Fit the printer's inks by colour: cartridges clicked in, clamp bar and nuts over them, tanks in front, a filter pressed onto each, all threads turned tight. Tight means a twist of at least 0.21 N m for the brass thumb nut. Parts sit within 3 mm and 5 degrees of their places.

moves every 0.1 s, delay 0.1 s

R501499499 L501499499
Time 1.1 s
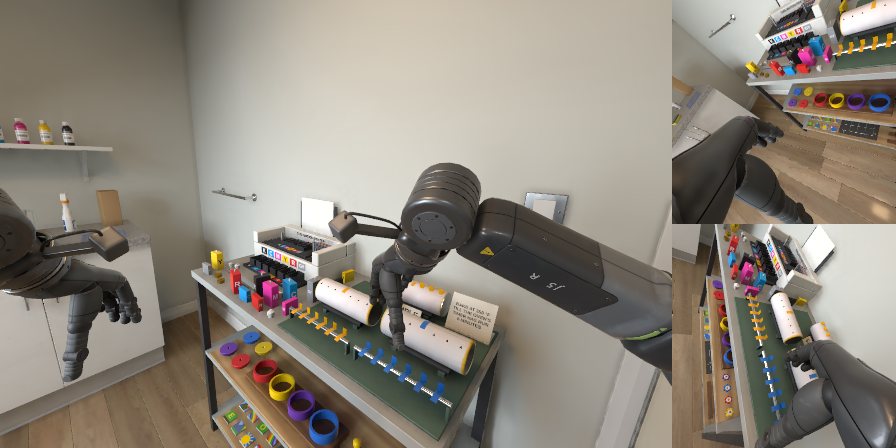C514 R519561343500600500488500599096t515488623i521606624m504606625r487607622l472604602e590544294 L417565332500600500511500401096t515512623i521394624m504394625r487393622l472396602e376559257 E493503

R501496498 L501496498
R501490498e499493498 L501489498e504498503
R501481497501500500500e498484495 L501481497501500500500e506494503
R501474497e498477493 L501474497e508488503
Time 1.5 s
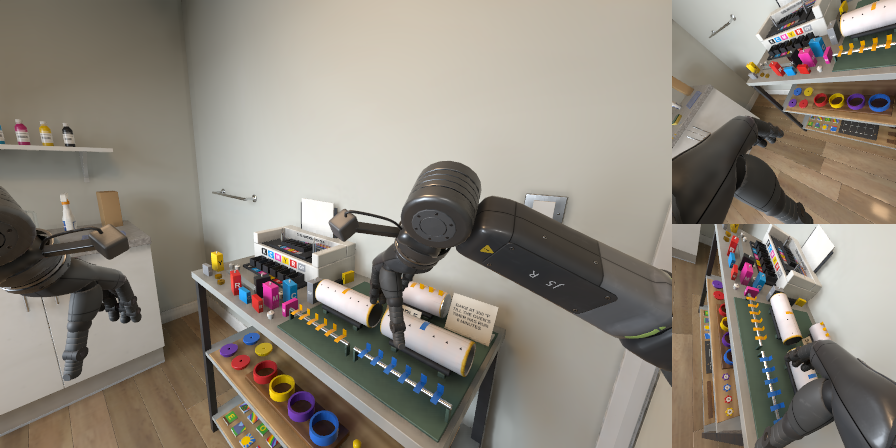C513 R519560344500600500488500599096t515488623i521606624m504606625r487607622l472604602e590545295 L417564332500600500512500401096t515512623i521394624m504394625r487393622l472396602e377560258 E493503

R501472497e497476494 L501472497e509485503
R500473499e496476494 L500472499e509482502
R500474500e497475494 L501474500e508481501
R501479500e498477494 L501478500e506482499
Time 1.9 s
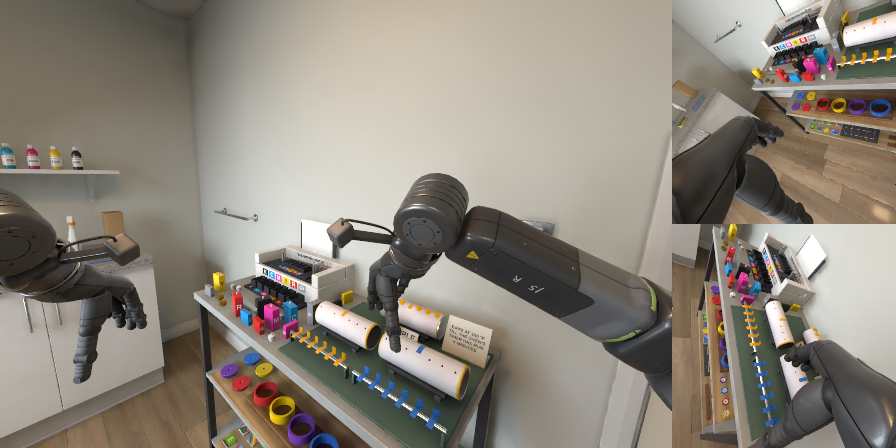C510 R518560350500600501488499599096t515488623i521606624m504606625r487607622l472604602e588546299 L416564339500600501512501401096t515512623i521394624m504394625r487393622l472396602e379565266 E493503

R501478499e499478494 L501479500e506483500
R501481499e499481495 L500481499e505484499
R500480499e498480496 L501480499e505484499
R500479499e498479495 L501479499e506482499
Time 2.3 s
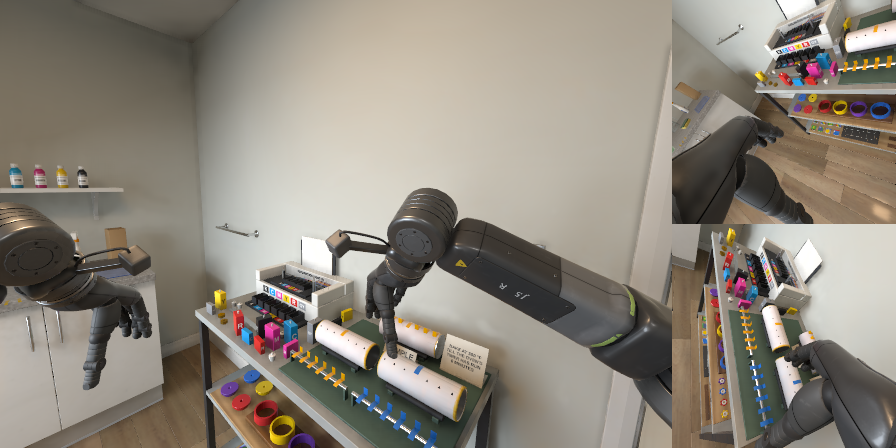C508 R517562355500600500488500599096t515488623i521606624m504606625r487607622l472604602e587547302 L415566344500600500512500401096t515512623i521394624m504394625r487393622l472396602e380567271 E493503

R501477500e498476495 L501477500e506481500
R501481500e499479496 L500480499e505483500
R501482500e499481496 L501481500e506485501
R500481500e499480497 L501481500e506485501
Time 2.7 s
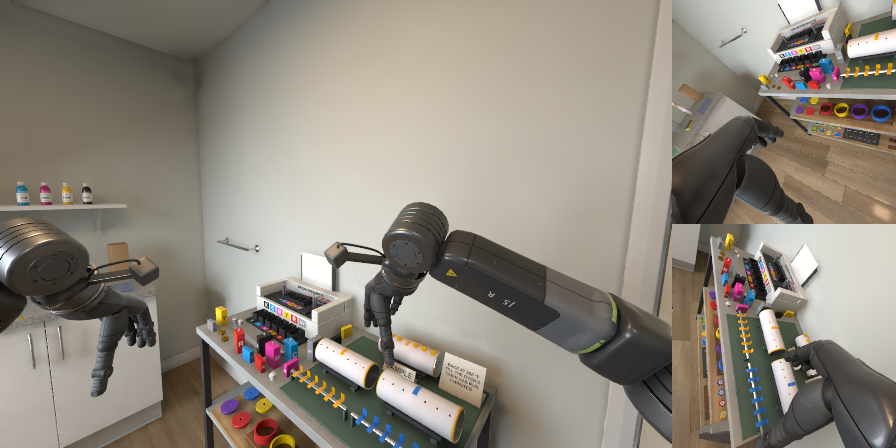C506 R516563360500600500488500599096t515488623i521606624m504606625r487607622l472604602e585548304 L415568348500600500512500401096t515512623i521394624m504394625r487393622l472396602e382570275 E493503

R501480500e499479497 L501481500e506484501
R501484500e500480497 L500484500e506487500
R501491499 L501490500e506495502
Le505501503
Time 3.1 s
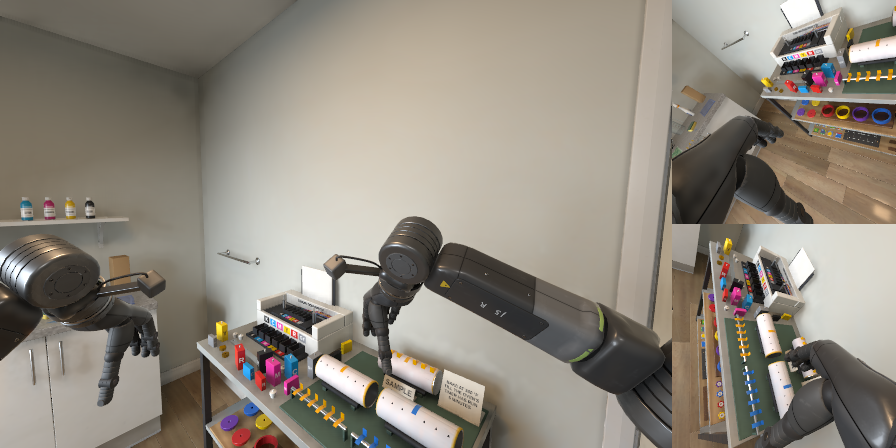C505 R516567364500600500488500599096t515488623i521606624m504606625r487607622l472604602e585550307 L414571352500600500512500401096t515512623i521394624m504394625r487393622l472396602e384574278 E493503

R501501499499500500500 L500501499499500500500
L500498499
hold
R500497498
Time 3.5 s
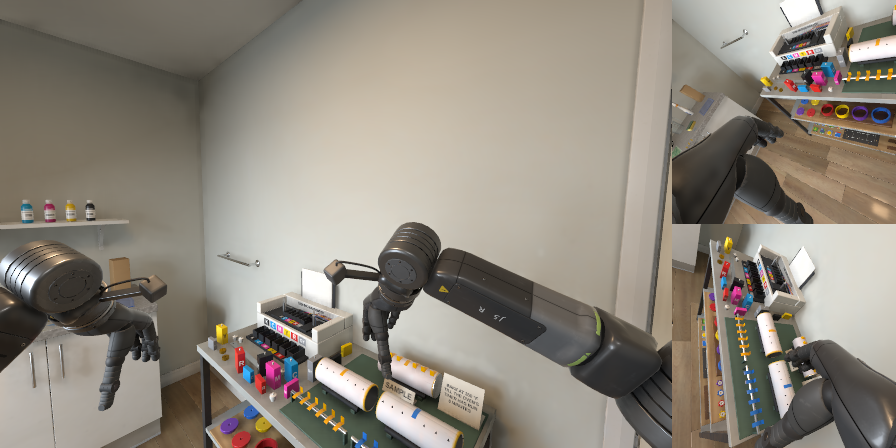C505 R516568364500600499488501599096t515488623i521606624m504606625r487607622l472604602e585549307 L414572353500600500512500401096t515512623i521394624m504394625r487393622l472396602e385575279 E493503

hold
B501502499
B504505497
B507509495
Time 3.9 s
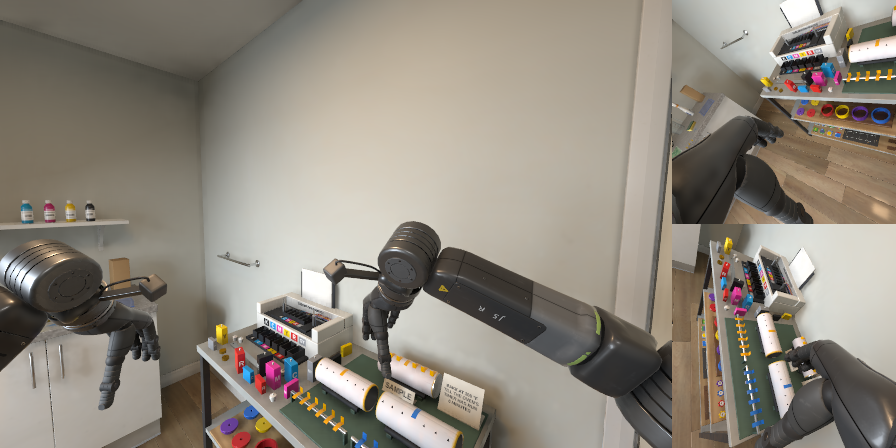C505 R516567364500600500488500599096t515488623i521606624m504606625r487607622l472604602e584549307 L414571353500600500512500401096t515512623i521394624m504394625r487393622l472396602e385575279 E493503

B511513493
B514517490
B516521488
B519524486
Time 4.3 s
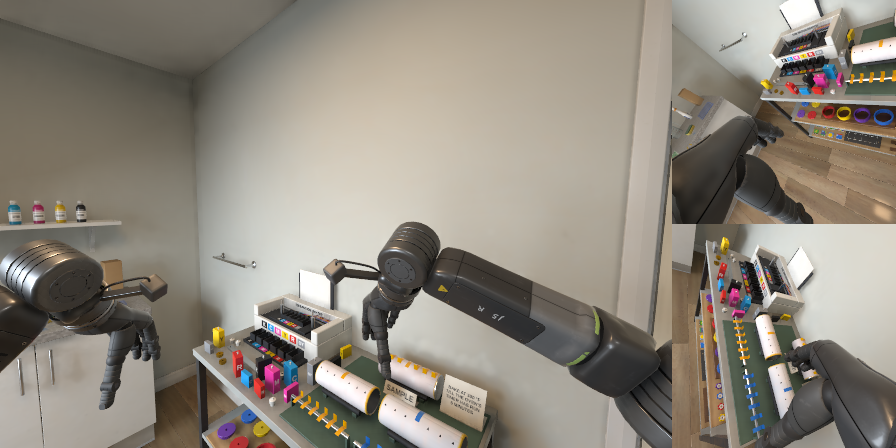C505 R516568364500600500488500599096t515488623i521606624m504606625r487607622l472604602e585549307 L414572353500600500512500401096t515512623i521394624m504394625r487393622l472396602e385575278 E493503

B522527485
B525531482
B527534481
B530537479
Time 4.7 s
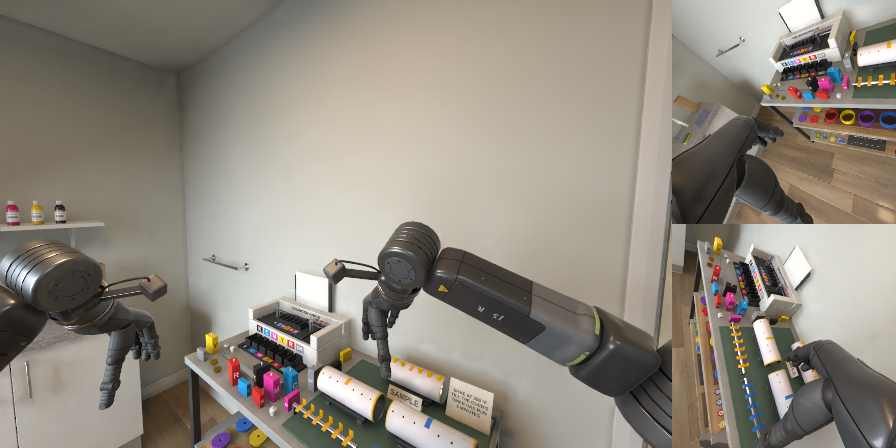C505 R516567364500600500488500599096t515488623i521606624m504606625r487607622l472604602e585549307 L414571353500600500512500401096t515512623i521394624m504394625r487393622l472396602e386575278 E493503

B533540477
L500499499 B535543475
B537546474
B539548473
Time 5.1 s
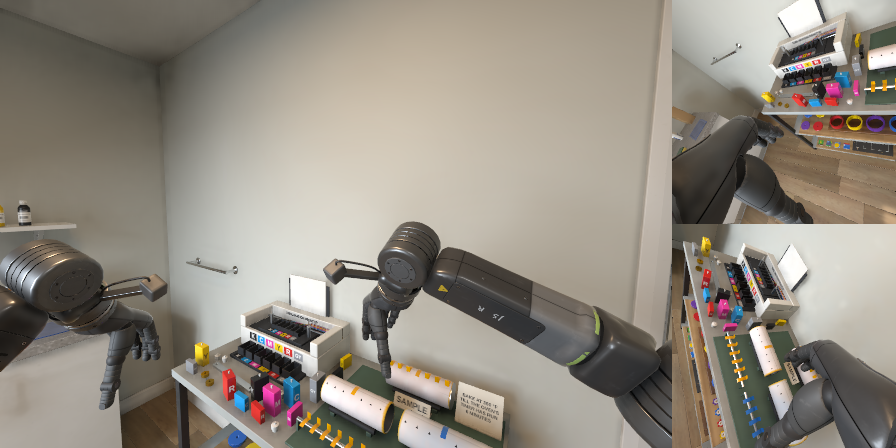C505 R516567364500600500488500599096t515488623i521606624m504606625r487607622l472604602e586549306 L414572353500600500512500401096t515512623i521394624m504394625r487393622l472396602e387575277 E493503

B541549471
B542551470
B543553469
B545555468
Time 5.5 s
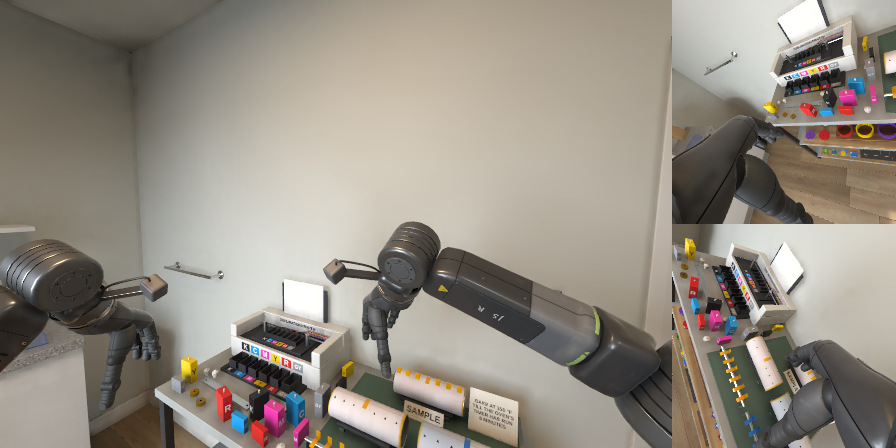C505 R516568364500600500488500599096t515488623i521606624m504606625r487607622l472604602e587549306 L414572353500600500512500401096t515512623i521394624m504394625r487393622l472396602e387575277 E493503

B547557467
B548558467
B548558467
B549559466
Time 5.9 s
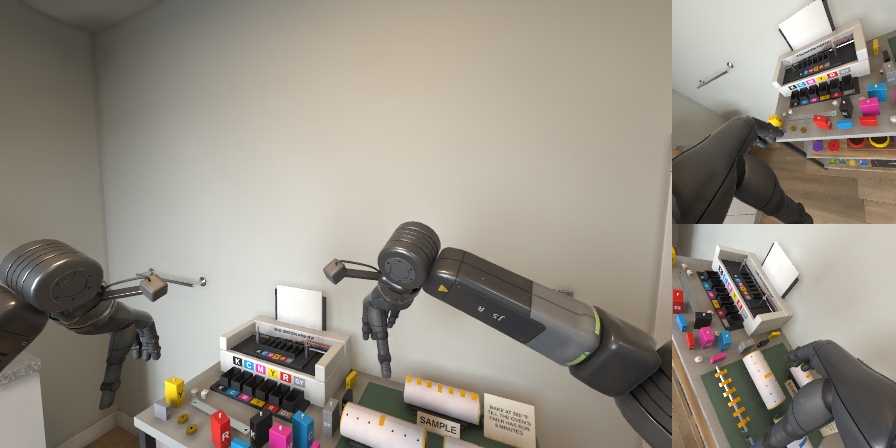C505 R516567364500600500488500599096t515488623i521606624m504606625r487607622l472604602e587549306 L414572353500600500512500401096t515512623i521394624m504394625r487393622l472396602e388575276 E493503

B550560465
B550560465
B550560465
B549559466
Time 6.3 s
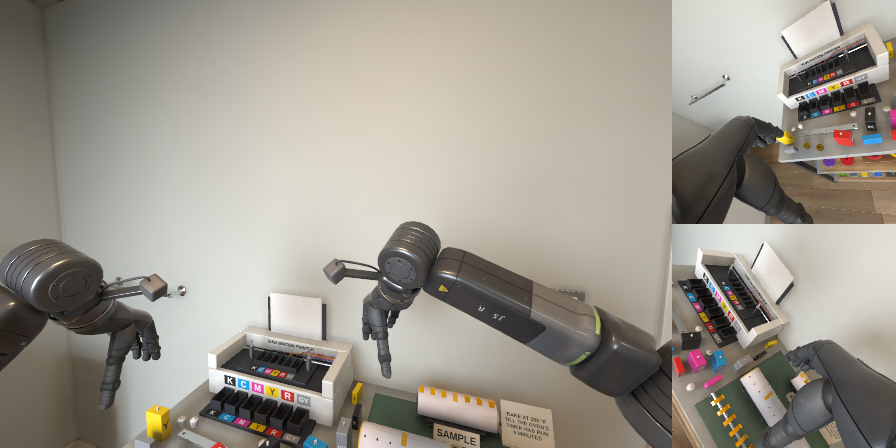C505 R516567364500600500488500599096t515488623i521606624m504606625r487607622l472604602e587549306 L414572353500600500512500401096t515512623i521394624m504394625r487393622l472396602e388575276 E493503

B548558466
B548558467
B547557467
B546556468
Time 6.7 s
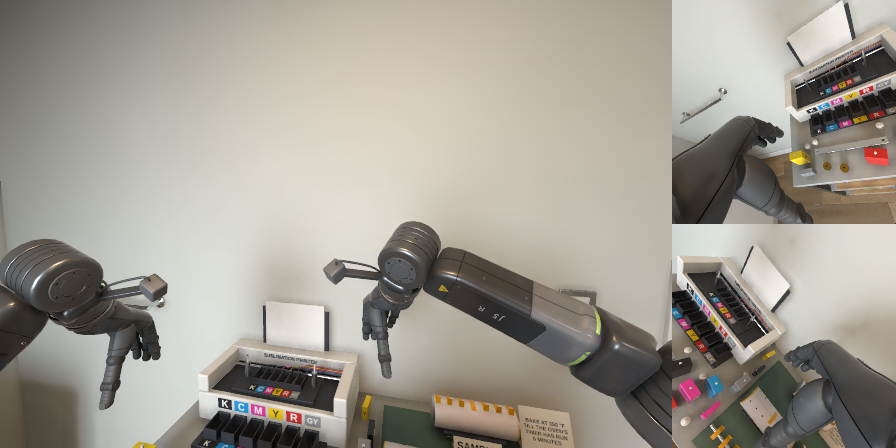C505 R516567364500600500488500599096t515488623i521606624m504606625r487607622l472604602e587549306 L414572353500600500512500401096t515512623i521394624m504394625r487393622l472396602e388575276 E493503

B545554468
B544553470
B542551471
B540549472
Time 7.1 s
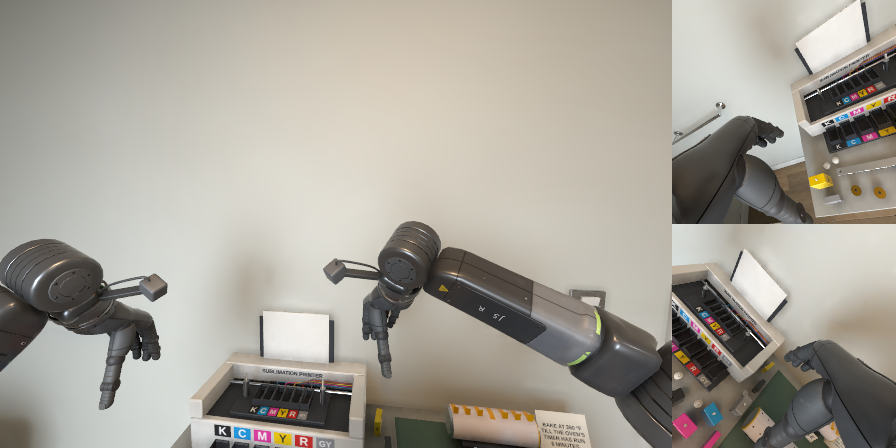C505 R516567364500600500488500599096t515488623i521606624m504606625r487607622l472604602e587549306 L414572353500600500512500401096t515512623i521394624m504394625r487393622l472396602e388575276 E493503

B538547473
B536544474
B534541476
B531538478
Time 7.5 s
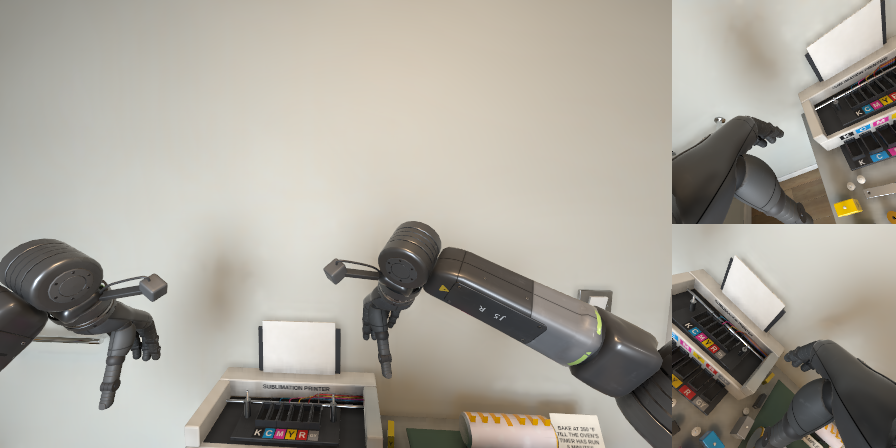C505 R516567364500600500488500599096t515488623i521606624m504606625r487607622l472604602e587549306 L415572352500600500512500401096t515512623i521394624m504394625r487393622l472396602e388575277 E493503

B529536480
B526533481
B524530483
B520525485
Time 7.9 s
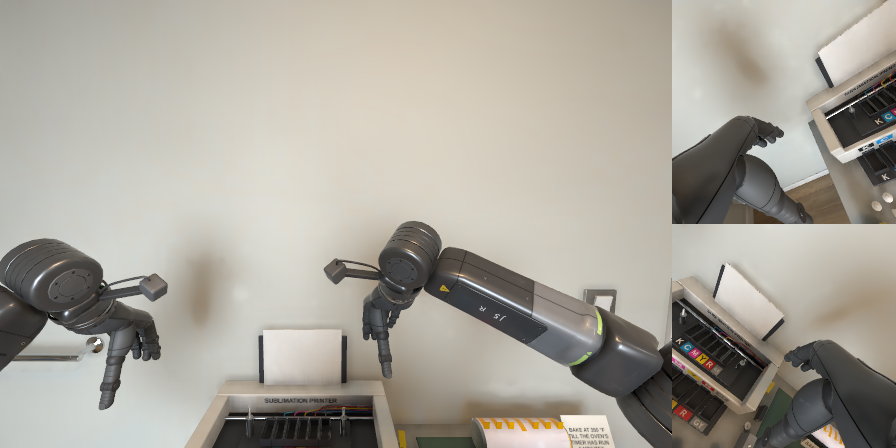C505 R516567364500600500488500599096t515488623i521606624m504606625r487607622l472604602e587549306 L415572352500600500512500401096t515512623i521394624m504394625r487393622l472396602e387575277 E493503

B518522487
B515519489
B512515492
B509511494
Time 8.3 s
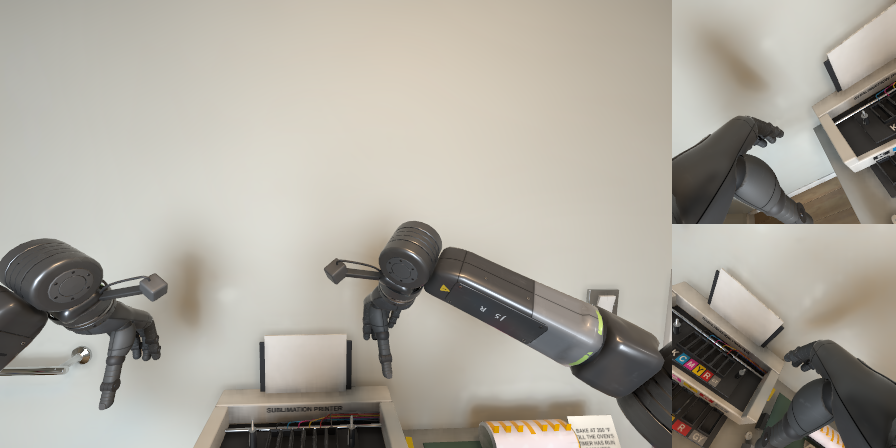C505 R516567364500600500488500599096t515488623i521606624m504606625r487607622l472604602e586549306 L415572352500600500512500401096t515512623i521394624m504394625r487393622l472396602e386575278 E493503

B506507496
B503504498
hold
hold
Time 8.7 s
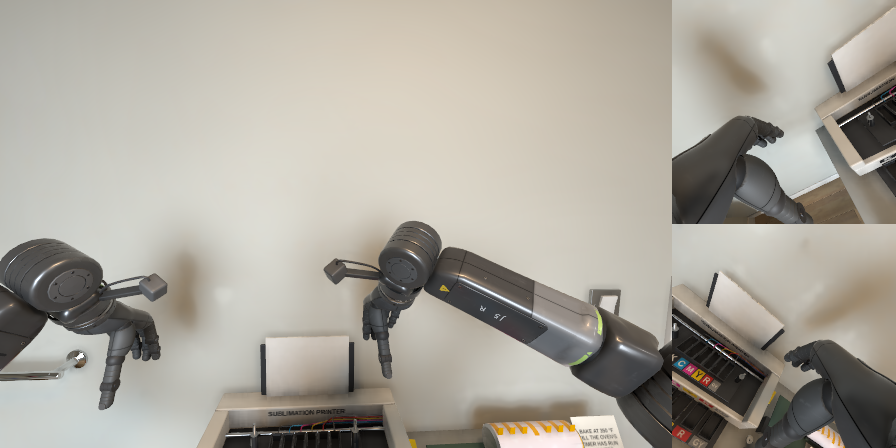C505 R516567364500600500488500599096t515488623i521606624m504606625r487607622l472604602e586549306 L415572352500600500512500401096t515512623i521394624m504394625r487393622l472396602e385575279 E493503

hold
hold
hold
E501504
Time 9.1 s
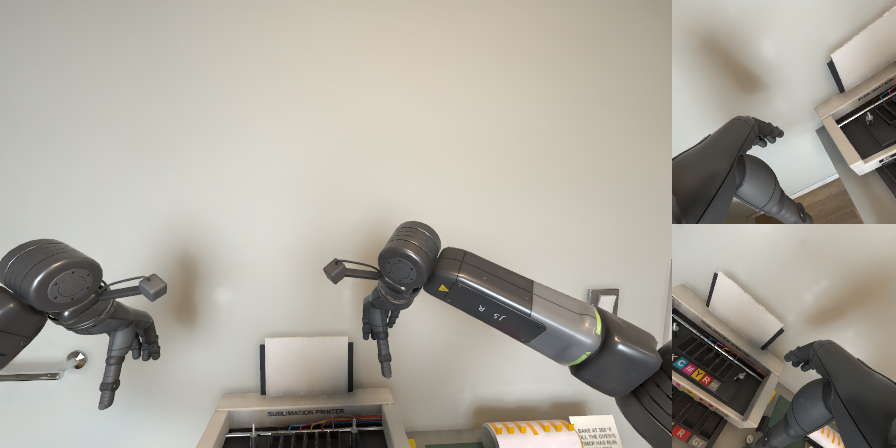C505 R516567364500600500488500599096t515488623i521606624m504606625r487607622l472604602e585549307 L414572353500600500512500401096t515512623i521394624m504394625r487393622l472396602e385575279 E493503

E503523
E508554
E513589
E517616
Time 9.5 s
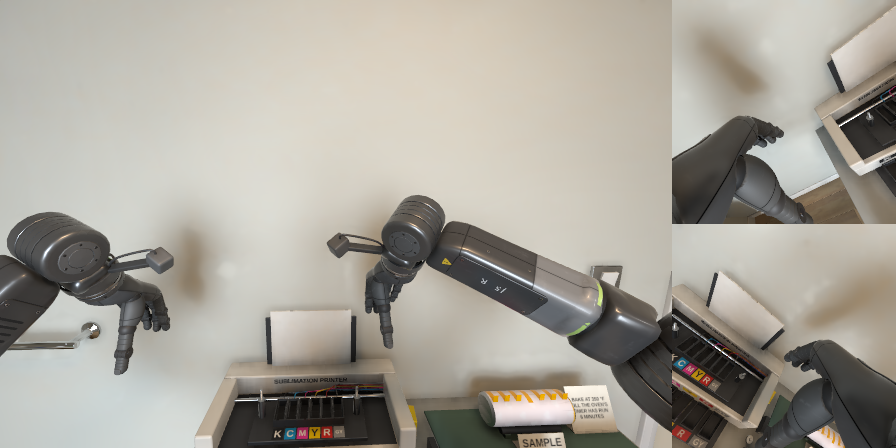C512 R518564363500600500490500599096t515488623i521606624m504606625r487607622l472604602e586546305 L417568354500600500510500400096t515512623i521394624m504394625r487393622l472396602e386572281 E494510

E518629
E518624
E515602
E510567
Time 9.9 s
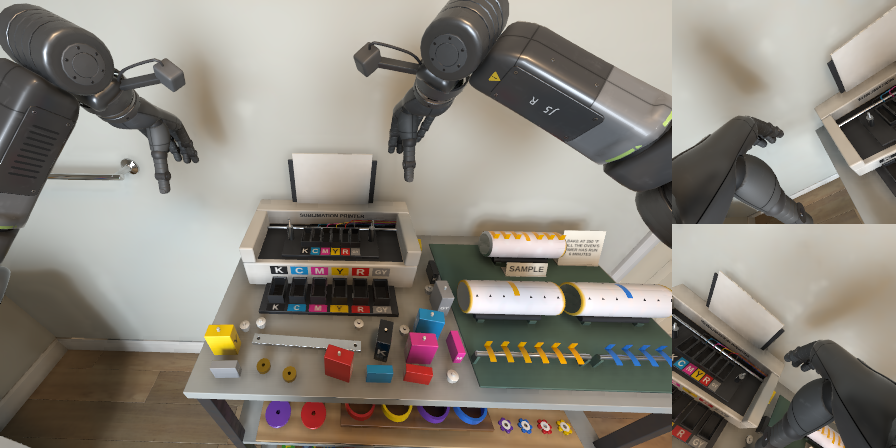C542 R529551363500600500498500600096t515488623i521606624m504606625r487607622l472604602e592533300 L427555362500600500502500400096t515512623i521394624m504394625r487393622l472396602e391559292 E499540

hold
hold
hold
hold
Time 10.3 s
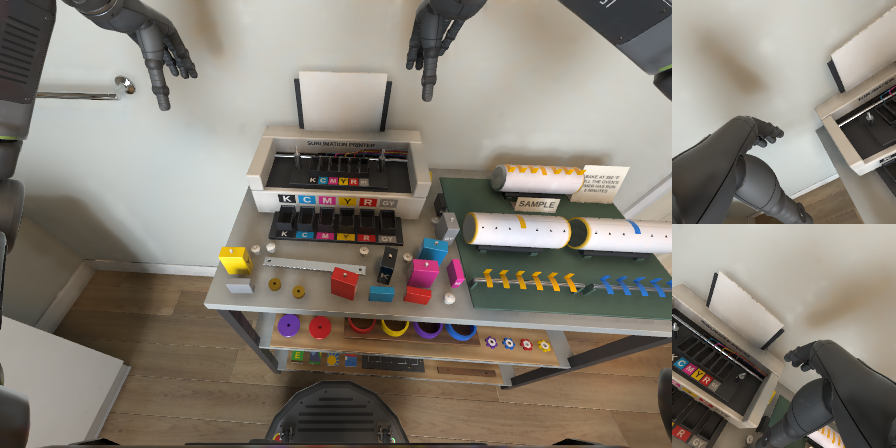C551 R533547365500600500500500600096t515488623i521606624m504606625r487607622l472604602e594529300 L430552366500600500500500400096t515512623i521394624m504394625r487393622l472396602e392555297 E500550

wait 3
Ri499500500m500496500
Ri497500500m500476497r500484501l500495502
Ri496500500m501449480r500456492l502471507
Ri495500500m502444456r502437465l506442492
Rm502464456r503451448l507441464
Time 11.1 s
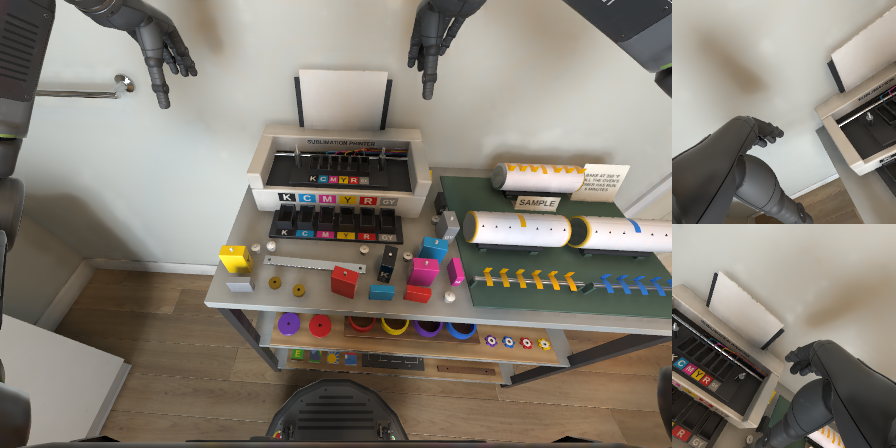C552 R533547365500600500500500600090t515488623i519606624m504581622r487589622l472596606e594529300 L430552366500600500499500400096t515512623i521394624m504394625r487393622l472396602e392555297 E500550

Rm501486472r503476456l505465455
Rr501496478l501492466
Rm500499495l500500485
Rr500501496l501500494
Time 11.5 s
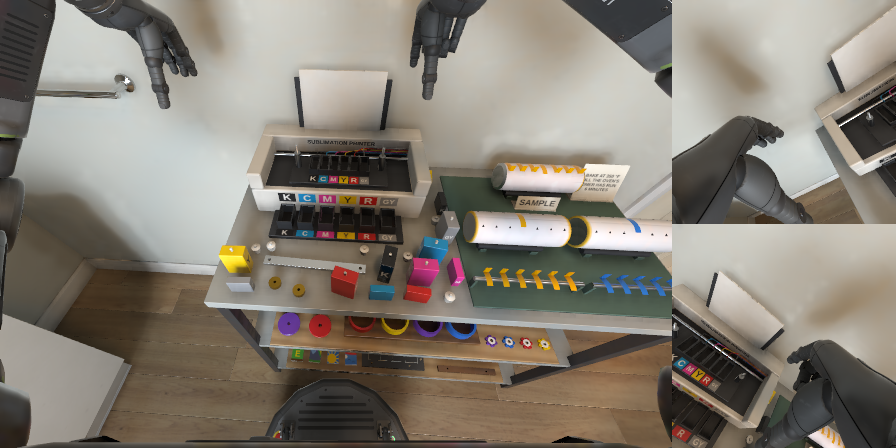C552 R533547365500600500500500600072t515488623i515605624m506544579r490539570l478539566e594529300 L430552366500600500499500400096t515512623i521394624m504394625r487393622l472396602e392555297 E500550

hold
Rr500500498l500500499
Rm500500499r500500499
L499502496
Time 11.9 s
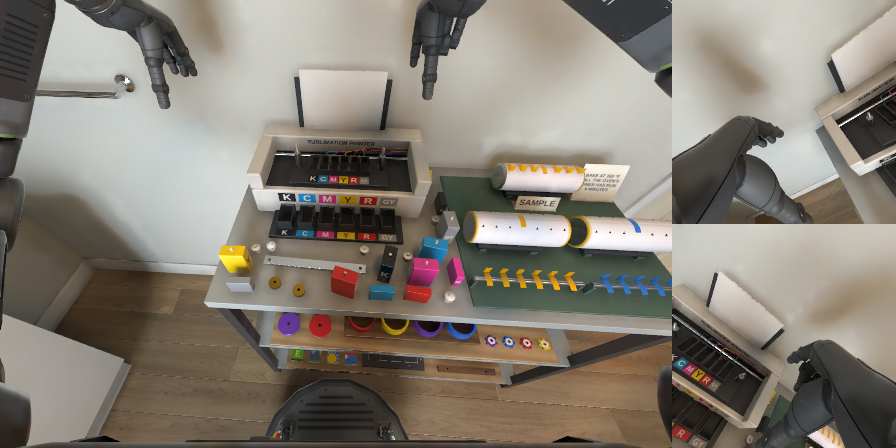C552 R533547365500600500500500600072t515488623i515605624m506544575r490540567l479539560e594529300 L430552366500600500499500400096t515512623i521394624m504394625r487393622l472396602e392555297 E500550

L496510491500502500500
L491520484500504500500
L486530476500506500500
L483536471500507500500
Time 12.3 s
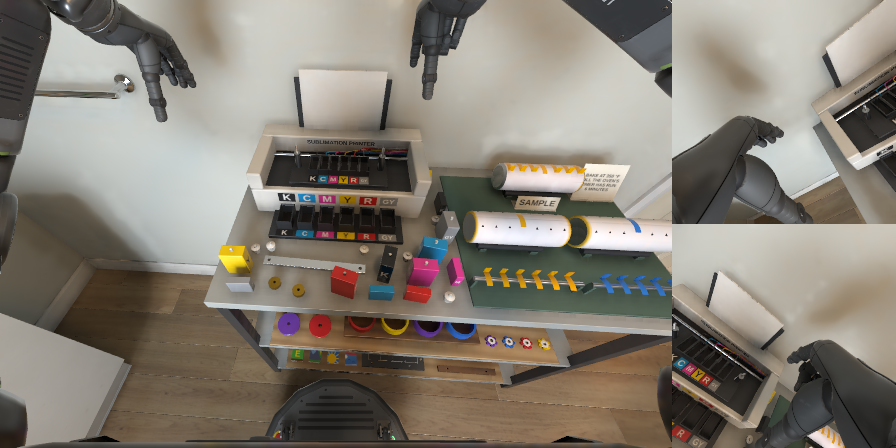C552 R533547365500600500500500600072t515488623i515605624m506544574r490540566l479539560e594529299 L428557362500600500496500400096t515512623i521394624m504394625r487393622l472396602e389558294 E500550

L481539469500508500500
L481540469500508500500
L482540469500508500500
L483540470500507500500
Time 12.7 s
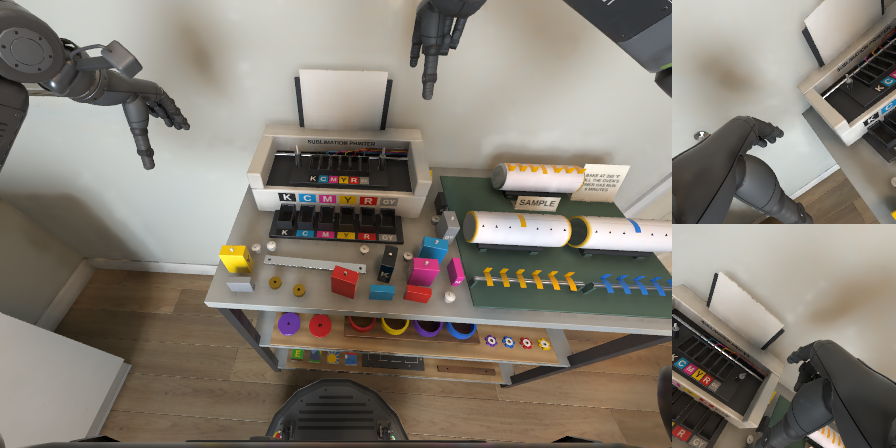C552 R533547365500600500500500600072t515488623i515605624m506544574r490540566l479539560e594529300 L421573351500600500486500401096t515512623i521394624m504394625r487393622l472396602e378568279 E500550

L483538471500507500500
L485534474500507500500
L488527478500505500500
L493518485500503500500
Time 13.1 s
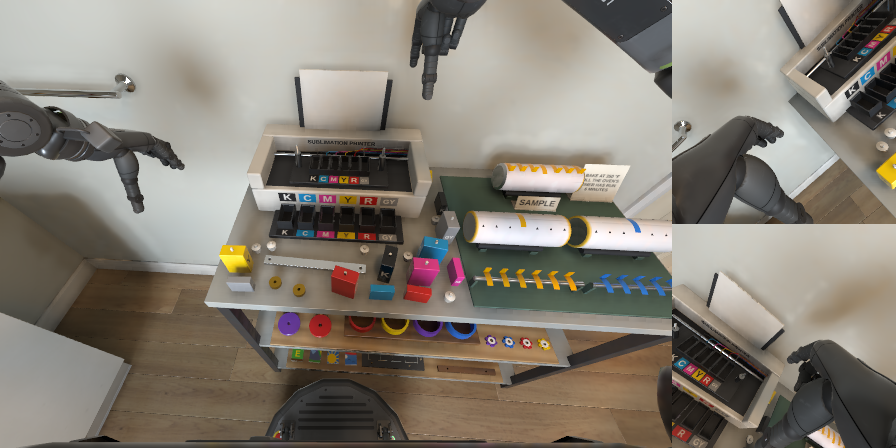C552 R533547365500600500500500600072t515488623i515605624m506544574r490540566l479539560e594529300 L414588340500600501476501403096t515512623i521394624m504394625r487393622l472396602e367570260 E500550

L497508492
hold
hold
hold
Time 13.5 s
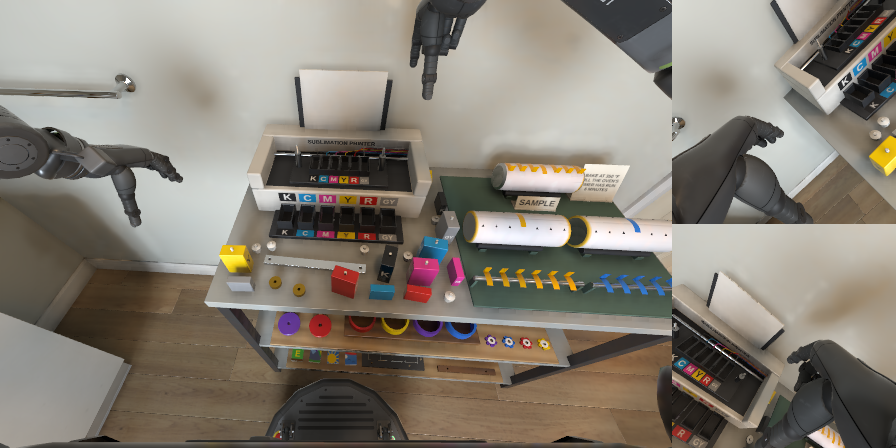C552 R533547365500600500500500600072t515488623i515605624m506544574r490540566l479539560e594529300 L413591338500600501474501403096t515512623i521394624m504394625r487393622l472396602e365567252 E500550

hold
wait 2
L502498498
hold
hold
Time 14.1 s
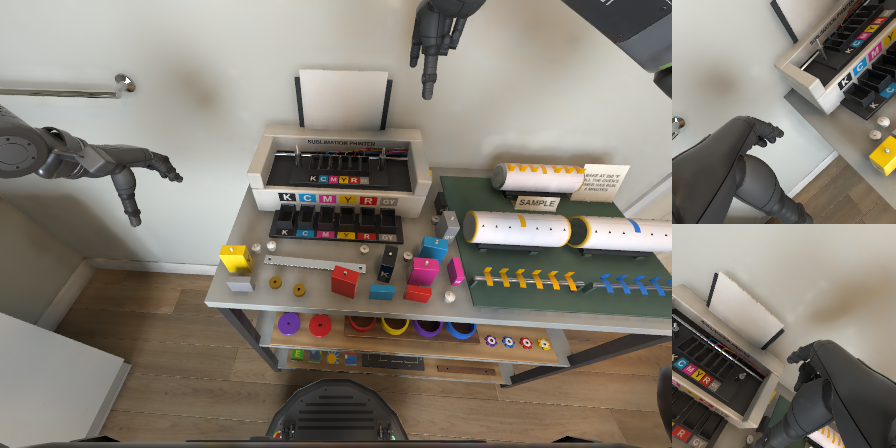C552 R533547365500600500500500600072t515488623i515605624m506544574r490540566l479539560e594529300 L413591337500600500474500403096t515512623i521394624m504394625r487393622l472396602e365567252 E500550

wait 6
R500500498500500502500
R496502498499499504500
R492504498498499508500
R487506497496499512500e503507500
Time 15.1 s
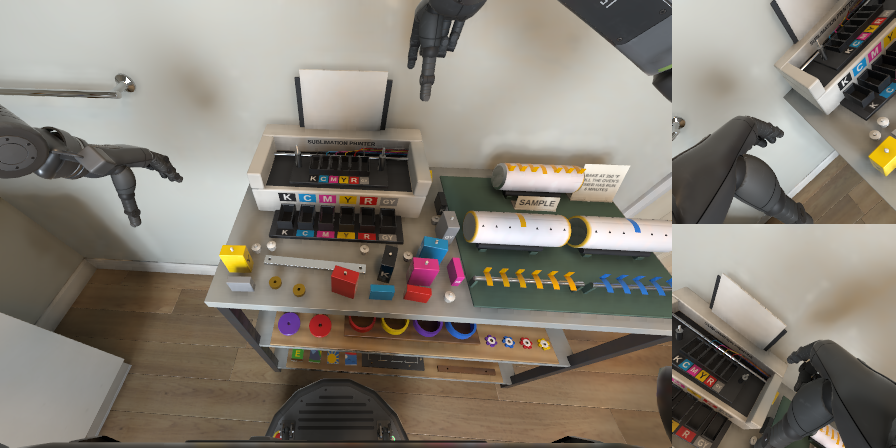C552 R531548365497600499500501600072t515488623i515605624m506544574r490540566l479539560e594530300 L413591337500600500475500403096t515512623i521394624m504394625r487393622l472396602e365567252 E500550

R483507496495499516500e504509500
R479507495493499520500e504509500
R476506494492499524500e505512500
R473504493490499528500e506516500 Le499496499
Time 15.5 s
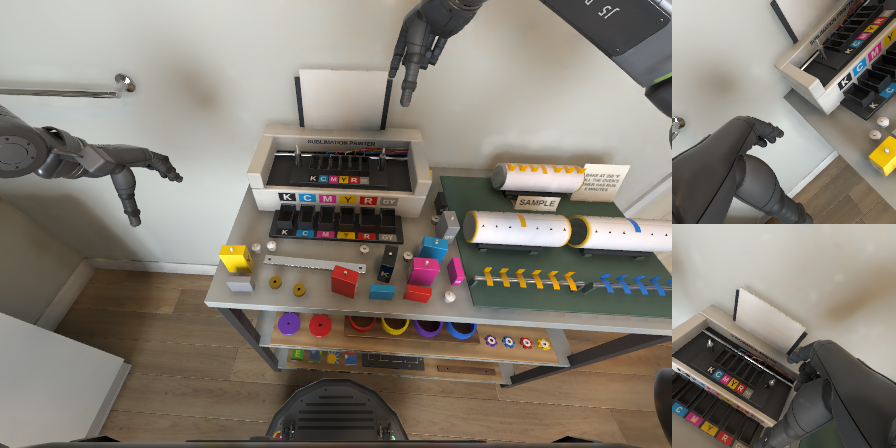C552 R523551363475596491497508600072t515488623i515605624m506544574r490540566l479539560e595533300 L413591337500600500475500403096t515512623i521394624m504394625r487393622l472396602e365567252 E500550

R471500492488501532500e506518500
R471493492486503536500e506520500
R473488493483504539500e507522499
R476480495480506542500e507523498
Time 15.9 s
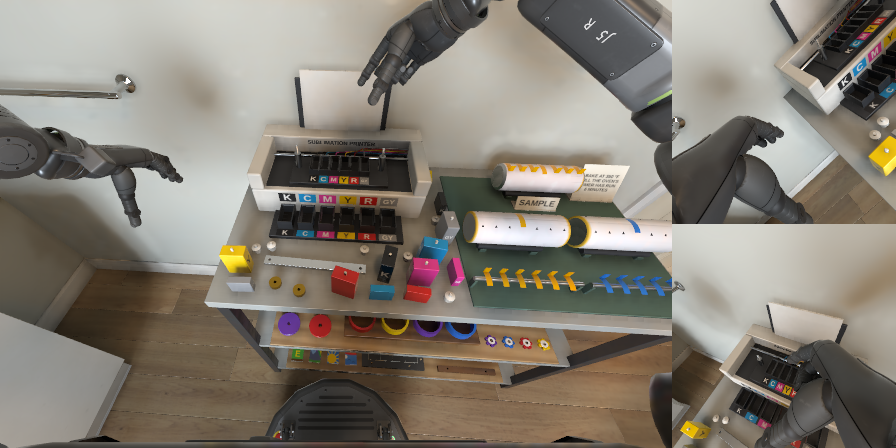C552 R510550360436573477492523597072t515488623i515605624m506544574r490540566l479539560e598540300 L413591338500600500475500403096t515512623i521394624m504394625r487393622l472396602e364567252 E500550

R482474499477508544500e509523496
R488467503473510545500e508521496
R496464506468511546500e507522496
R502460510463511546500e505520496
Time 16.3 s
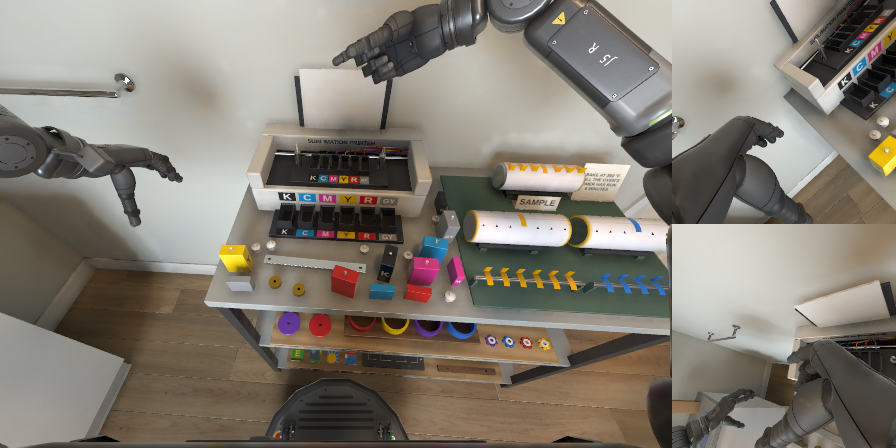C552 R501536360405516472482546587072t515488623i515605624m506544574r490540566l479539560e601548299 L413591337500600500475500403096t515512623i521394624m504394625r487393622l472396602e364566252 E500550

R509461513458510545500e505515496
R513464517453508544500e503513497
R518469522448506545500e502513498
R522476526446503545500e501512498
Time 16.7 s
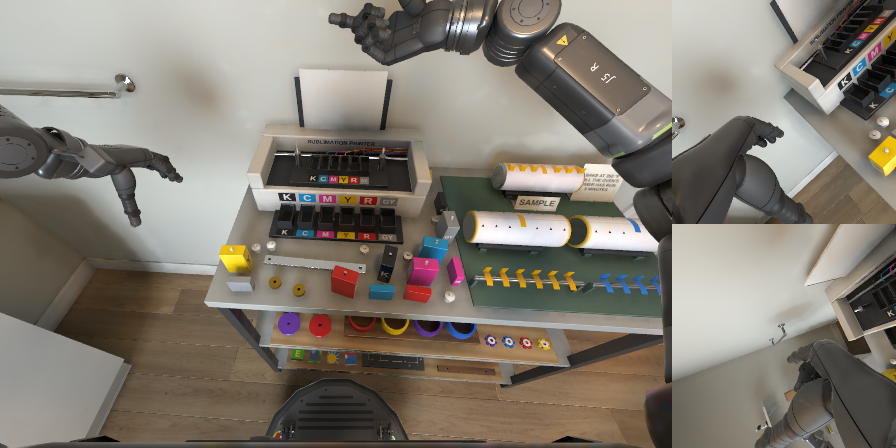C552 R505520368415448496455571555072t515488623i515605624m506544574r490540566l479539560e603554297 L413591337500600500475500403096t515512623i521394624m504394625r487393622l472396602e364566252 E500550

R527485531444502545500e501512498
R530495534443500545500e501510498
R531506536442499546500
R531517536441498546500
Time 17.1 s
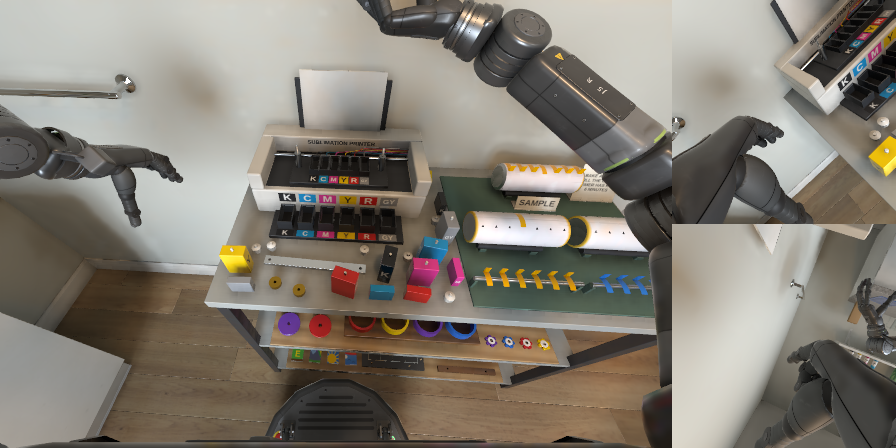C552 R517514383457425551415552505072t515488623i515605624m506544574r490540566l479539560e603559297 L413591337500600500475500403096t515512623i521394624m504394625r487393622l472396602e364566252 E500550

R530528534441498546500
R527537529441498546500
R523546524442498547500
R518552518442498547500
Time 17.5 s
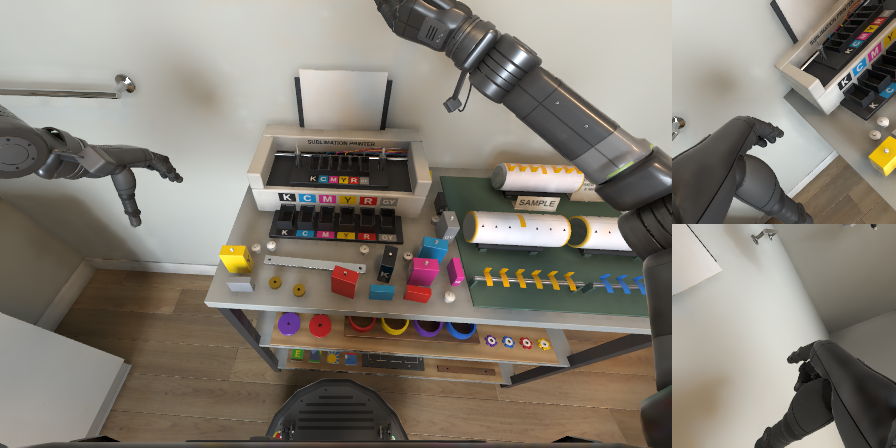C552 R529528398490472595402486486072t515488623i515605624m506544574r490540566l479539560e604562296 L413591337500600500475500403096t515512623i521394624m504394625r487393622l472396602e364566252 E500550

R514557512442500546500
R513561504441503544500
R514564496442508539500
R519560490448512529500
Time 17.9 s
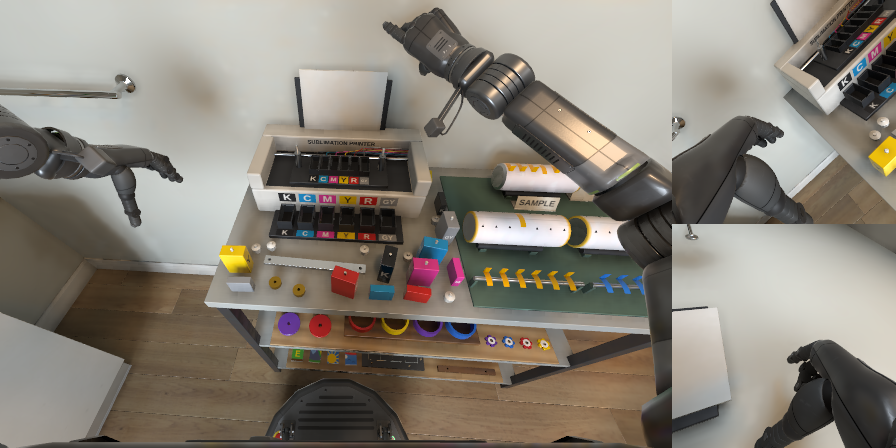C552 R534554402487543589430433523072t515488623i515605624m506544574r490540566l479539560e605565294 L413591337500600500475500403096t515512623i521394624m504394625r487393622l472396602e364566252 E500550

R524553486455516519500e508499493
R530544483463517510500e510493493
R532537480469518505500e510492493
R533533478472519502500e510491493
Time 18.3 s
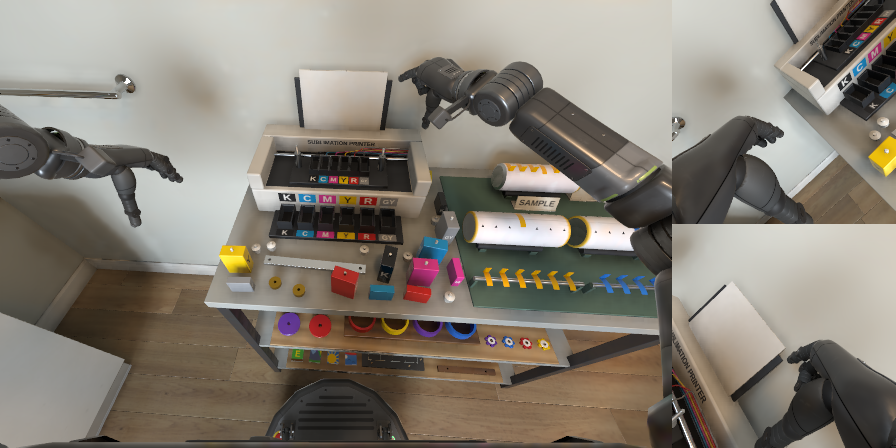C552 R544576395487583554456446572072t515488623i515605624m506544574r490540566l479539560e608565292 L413591337500600500475500403096t515512623i521394624m504394625r487393622l472396602e364566252 E500550

R532529477475519501500e509492493
R531525477478518501500e508492494
R528521477481517501500e507494494
R526518478483516500500e506494495
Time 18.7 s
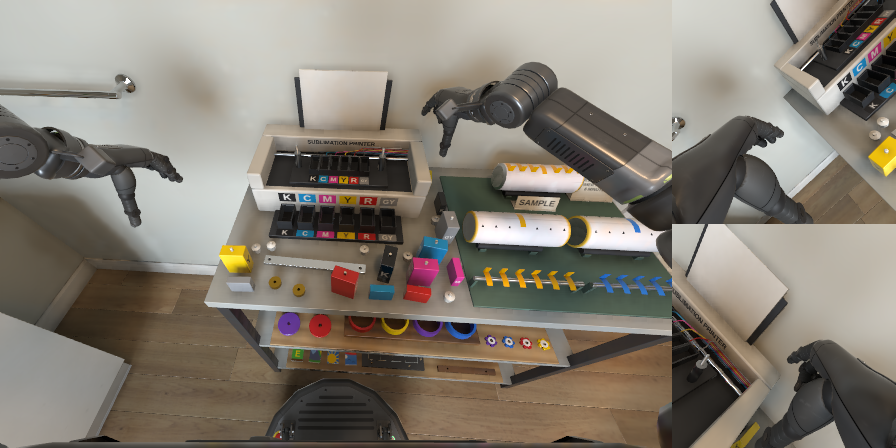C552 R556588386495596527478472594072t515488623i515605624m506544574r490540566l479539560e611562289 L413591337500600500475500403096t515512623i521394624m504394625r487393622l472396602e364566252 E500550

R523514479485515499500e505494496
R521511481487513499500
R517508483489512499500
R514506486491510499500
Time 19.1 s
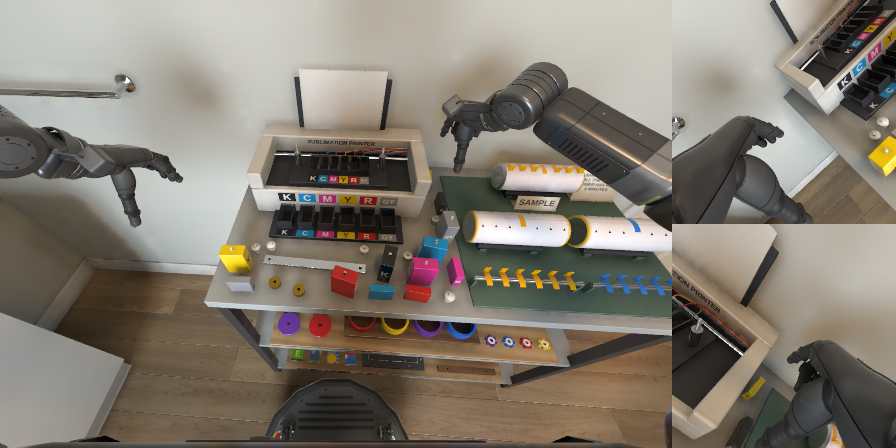C552 R565594377499600508497492600072t515488623i515605624m506544574r490540566l479539560e614560287 L413591337500600500475500403096t515512623i521394624m504394625r487393622l472396602e364566252 E500550

R511504489494507499500
R508503492496505499500
R504501495
R502500497499501500500
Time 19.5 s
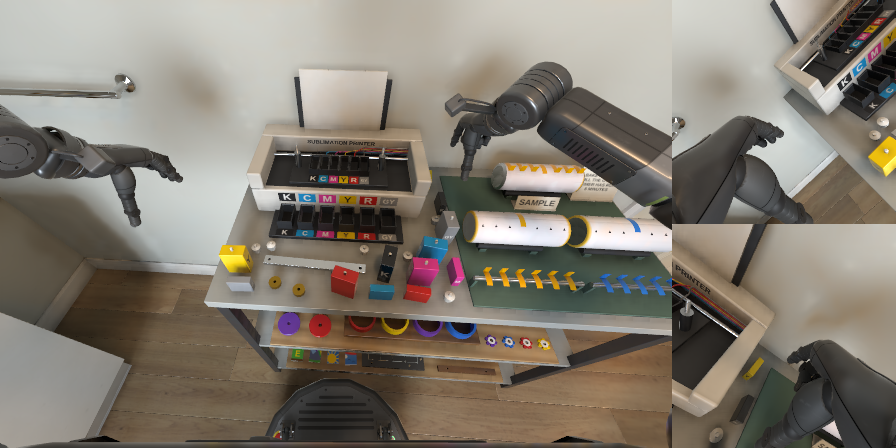C552 R569596373500600501507499600072t515488623i515605624m506544574r490540566l479539560e615560286 L413591337500600500475500403096t515512623i521394624m504394625r487393622l472396602e364566252 E500550

hold
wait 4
R500498499
hold
hold
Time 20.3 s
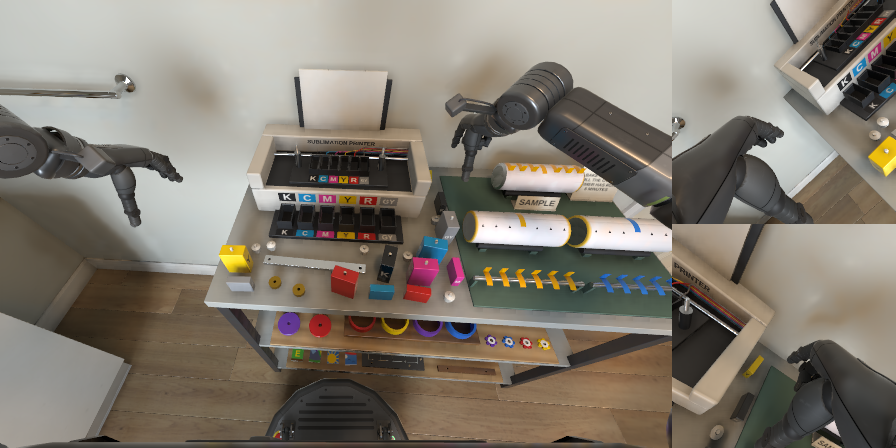C552 R569596373500600500507500600072t515488623i515605624m506544574r490540566l479539560e615560286 L413591337500600500475500403096t515512623i521394624m504394625r487393622l472396602e364566252 E500550

hold
R501499499
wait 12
R500512499t500505502i500490502
R500526499t500510502i500484502
R501542498t500511501i500484501
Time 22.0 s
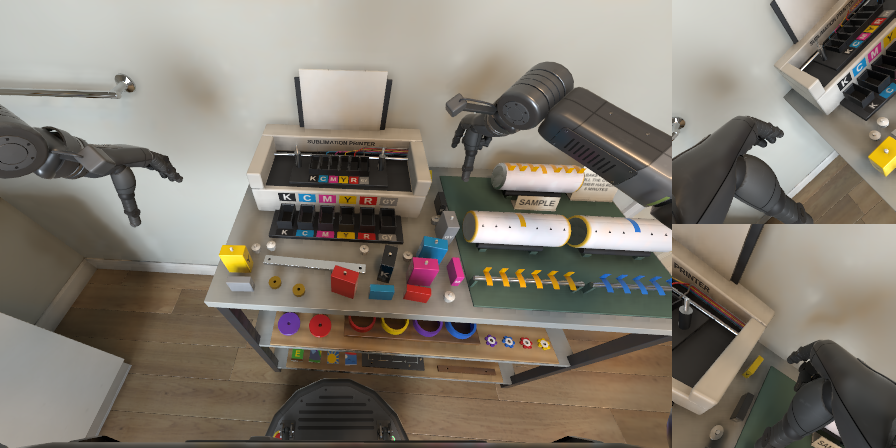C552 R569597373500600500507500600071t515488623i515604624m506544574r490540566l479539560e615560285 L413591337500600500475500403096t515512623i521394624m504394625r487393622l472396602e364566252 E500550

R501547498t500512500i500488500e500515496
R501543498t500510500i500496500
R501531499500500500500
R500516499t500513500i501485499m500500499r500500498l500500499 L500499499
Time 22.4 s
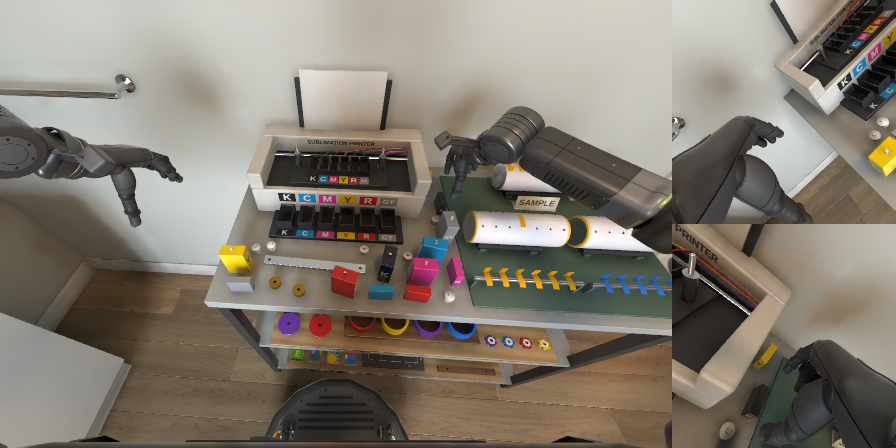C552 R569615373500600500507500600047t515503625i515586625m506544574r490540566l479539560e615566284 L413591337500600500475500403096t515512623i521394624m504394625r487393622l472396602e364566252 E500550

R500505499t500501500i500498500m500499500r500500499l501500500
Rt500502500
R500499499m500500501r500500501
hold
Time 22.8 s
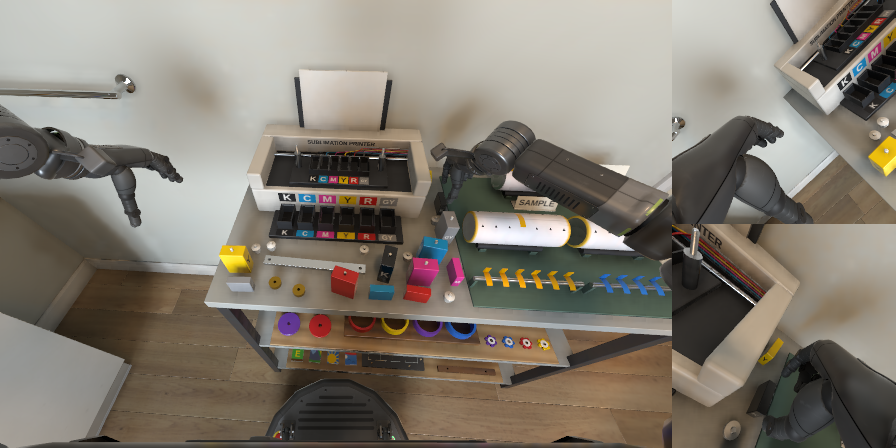C552 R569619373500600500507500600039t515509625i515582626m506543574r490540565l479539559e614568284 L413591338500600500475500403096t515512623i521394624m504394625r487393622l472396602e364566252 E500550

R501503500
R501510501
R501518501500499500500
R500521500
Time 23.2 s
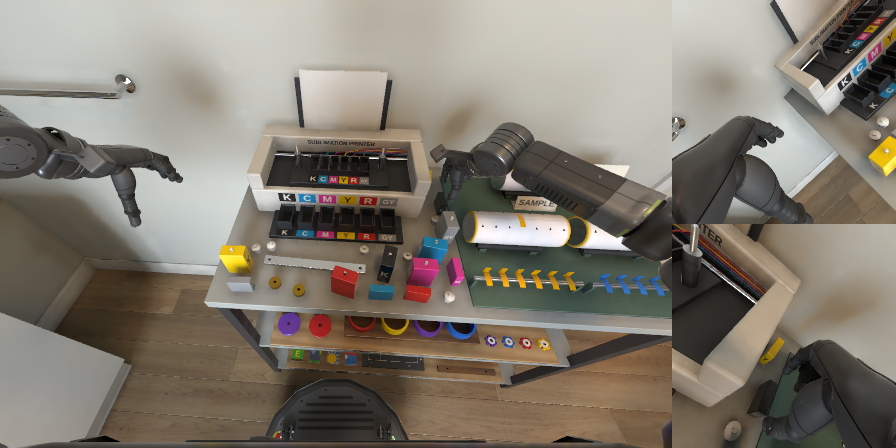C552 R569621373500600500507500600040t515510625i515584626m506544575r490540566l479539560e614568284 L413591338500600500475500403096t515512623i521394624m504394625r487393622l472396602e364566252 E500550

R500520499
R500516499
R500512499
hold
